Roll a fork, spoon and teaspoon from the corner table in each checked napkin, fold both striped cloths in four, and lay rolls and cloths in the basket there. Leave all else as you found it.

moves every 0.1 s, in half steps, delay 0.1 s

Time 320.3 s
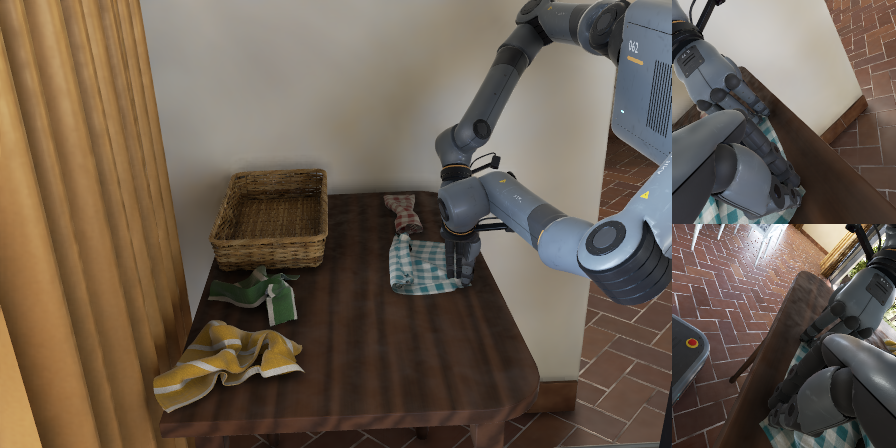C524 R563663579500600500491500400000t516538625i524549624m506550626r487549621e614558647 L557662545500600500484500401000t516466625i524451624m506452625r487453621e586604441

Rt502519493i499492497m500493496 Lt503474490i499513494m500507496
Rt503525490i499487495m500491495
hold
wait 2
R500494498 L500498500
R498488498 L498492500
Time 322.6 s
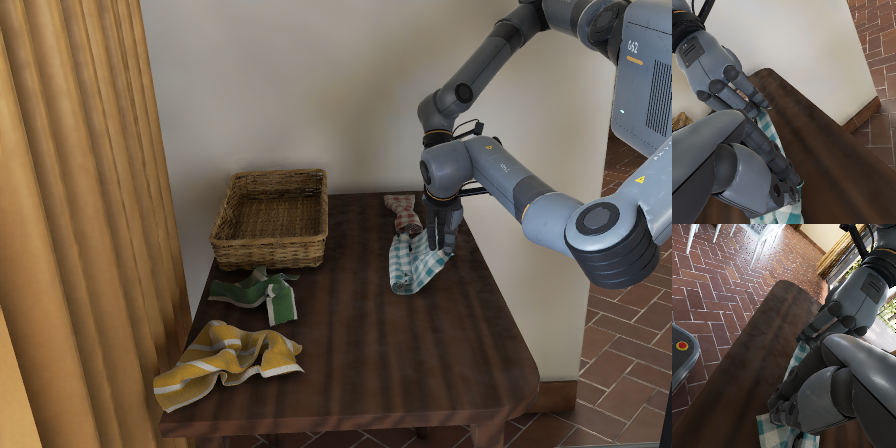C524 R551643581500600500491500400000t516540625i524549624m506551626r487548621e614549646 L546644544500600500491500400000t516463625i524451625m506453625r487453621e580596441

R464478502 L466480500500496500500
R462482502e479502494 L464484500500496500500
R460484503 L464488498500494500500
R460488503500498500500 L464490498500494500500
R462492502 L464492498500494502500
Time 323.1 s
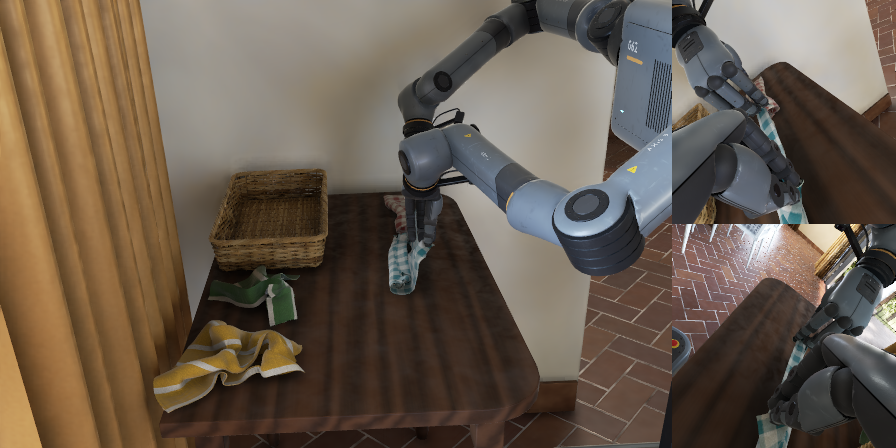C524 R542638581500600500491500400000t516540625i524549624m506551626r487548621e610550645 L537640544501600500495500400000t516463625i524450625m506453625r487453621e577594443

R462494502 L464494498
R462496502 L464498498500496500500
R462498502500498500500 L464500498500496498500
R464502500 L466504498500496496500
R464506500 L468506498500496496500
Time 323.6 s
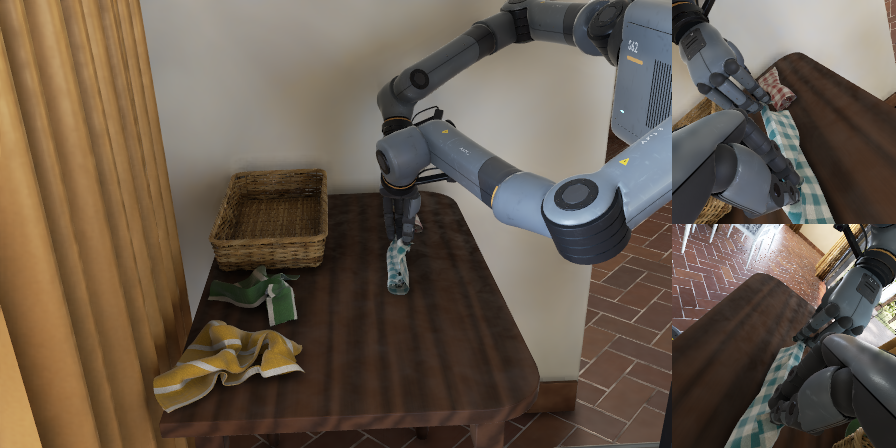C524 R531637582500600500493500400000t516541624i524549624m506551626r487548621e603555643 L527639544501600500499500400000t516463624i524450625m506452625r487453621e574592446

R466508500 L468508498500496496500
R468510500 L470510500500496496500
R470512501 L472512499500498496500
R470514501 L472512499500498496500
R472516501 L472516499500498496500
